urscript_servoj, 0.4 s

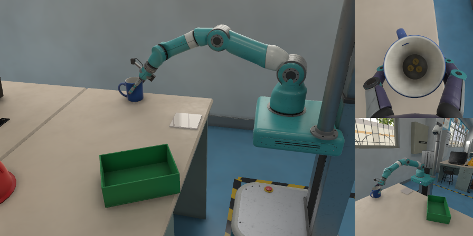R joints 7 63 52 1 30 70, 730 -64 819, 63 -1 -78, -1 -100 0, 85, tips 0 -49 122, 10 51 123, -10 51 123. Torso joints 461. Camera 169 1207 1429, 24 -84 -49, -97 -26 -3
servoj([0.1179, 1.1056, 0.9052, 0.0158, 0.5271, 1.2213])
rq_move(49)
set_thumb([0.000, -0.049, 0.122])
set_index([0.010, 0.051, 0.123])
set_middle([-0.010, 0.051, 0.123])
set_torso([0.461])

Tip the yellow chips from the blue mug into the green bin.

rq_move(77)
set_thumb([0.000, -0.046, 0.122])
set_index([0.010, 0.042, 0.123])
set_middle([-0.010, 0.042, 0.123])
